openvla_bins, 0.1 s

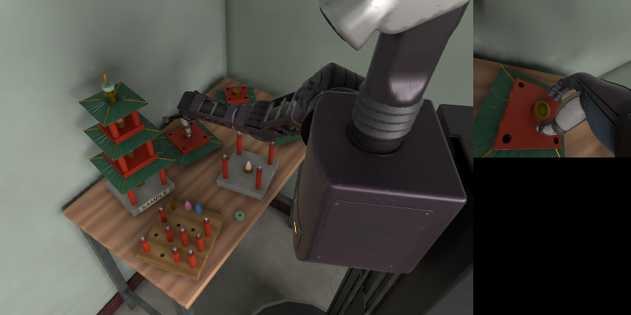R -170 -101 1233, 1 68 74, -26 -71 66, 48, tips 12 9 105, 20 69 105, 5 69 105, -8 33 56, -18 33 50. Base. Camera 1703, 0 -68 -74

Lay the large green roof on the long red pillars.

128 131 131 129 128 128 86 128 130 128 128 126 128 128 126 128 128 128 128 128 128 128 128 128 128
